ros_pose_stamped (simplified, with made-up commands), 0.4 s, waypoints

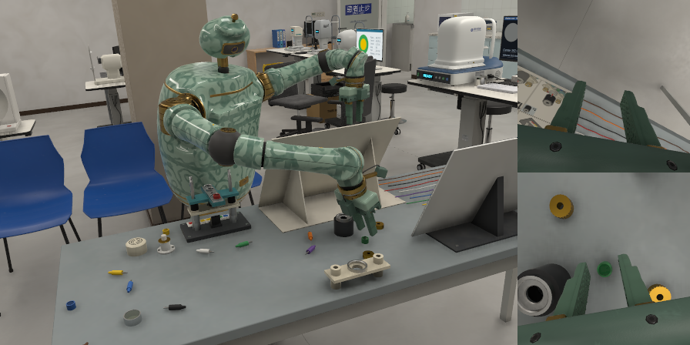R 679 -217 43, 17 31 -94, 89 -45 1, 34. L 469 278 200, 0 -1 -100, 36 93 -1, 41. Base. Camera 1016 -1264 603, -50 80 -34, 86 51 -7
right_pose: {position: {x: 0.6792, y: -0.2172, z: 0.0430}, orientation: {x: -0.838, y: -0.515, z: -0.155, w: 0.088}}
right_gripper: {position: 0.0335}
left_pose: {position: {x: 0.4689, y: 0.2780, z: 0.2004}, orientation: {x: 0.181, y: 0.983, z: -0.003, w: 0.000}}
left_gripper: {position: 0.0409}
base: {forward: 0.0000, left: 0.0000, turn_left: 0.000}

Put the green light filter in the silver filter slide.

right_pose: {position: {x: 0.6783, y: -0.2186, z: 0.0228}, orientation: {x: -0.838, y: -0.516, z: -0.156, w: 0.088}}
left_pose: {position: {x: 0.4687, y: 0.2783, z: 0.2004}, orientation: {x: 0.181, y: 0.983, z: -0.003, w: 0.000}}
base: {forward: 0.0001, left: 0.0001, turn_left: 0.000}
